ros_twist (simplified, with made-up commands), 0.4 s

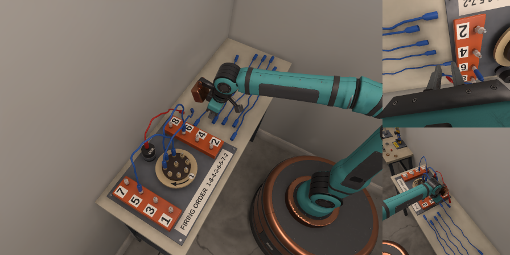R 630 -117 131, 15 -4 -99, 30 95 1, 24. Camera 625 523 1014, 8 -53 -84, -98 -17 2

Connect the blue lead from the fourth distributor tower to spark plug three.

twist: {linear: {x: 0.092, y: -0.173, z: 0.000}, angular: {x: 0.04, y: 0.06, z: -1.63}}
gripper: {position: 0.024}
